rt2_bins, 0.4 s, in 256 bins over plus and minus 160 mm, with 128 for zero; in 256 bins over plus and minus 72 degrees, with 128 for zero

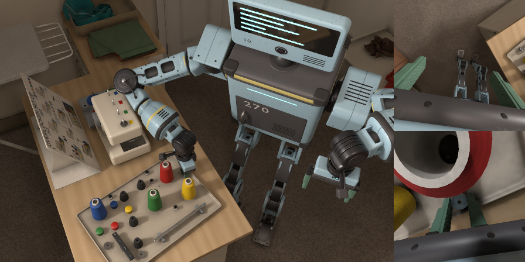R 295 -250 20, 0 0 -100, -65 -76 0, 26. L 388 254 406, 1 -1 -100, 7 -100 1, 110. Base. Camera 1075 161 1430, -56 -26 -79, -43 90 1

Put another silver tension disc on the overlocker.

0 137 123 191 128 128 128 209 128 128 128 128 128 128 0 128 128 128
